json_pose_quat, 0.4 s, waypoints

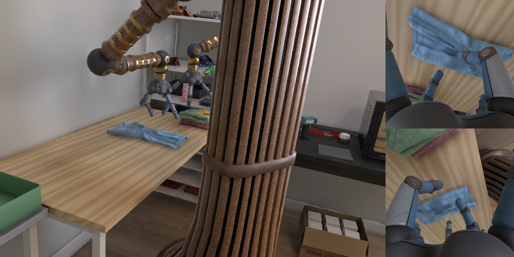R 556 -143 968, 0 0 -100, -81 59 0, 49, tips 0 -34 178, 145 0 158, 0 35 179, -146 0 157. L 522 73 930, 0 0 -100, -20 98 0, 55, tips 0 37 179, 145 0 158, 0 -37 179, -146 0 158. Base. Camera -981 888 1427, 78 -54 -32, -54 -83 9
{"right": {"position": [0.556, -0.143, 0.968], "rotation": [0.000, -0.453, 0.891, 0.001], "gripper": 0.049, "thumb": [0.000, -0.034, 0.178], "index": [0.145, 0.000, 0.158], "middle": [0.000, 0.035, 0.179], "ring": [-0.146, 0.000, 0.157]}, "left": {"position": [0.522, 0.073, 0.930], "rotation": [0.000, 0.100, -0.995, -0.002], "gripper": 0.055, "thumb": [0.000, 0.037, 0.179], "index": [0.145, 0.000, 0.158], "middle": [0.000, -0.037, 0.179], "ring": [-0.146, 0.000, 0.158]}, "base": [0.000, 0.000, 0.000]}

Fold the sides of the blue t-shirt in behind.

{"right": {"position": [0.582, -0.166, 0.979], "rotation": [0.000, -0.512, 0.859, 0.003], "gripper": 0.050, "thumb": [0.000, -0.035, 0.178]}, "left": {"position": [0.481, 0.042, 0.911], "rotation": [0.001, 0.192, -0.981, -0.002], "index": [0.146, 0.000, 0.158], "middle": [0.000, -0.038, 0.179]}, "base": [0.000, 0.000, -0.001]}
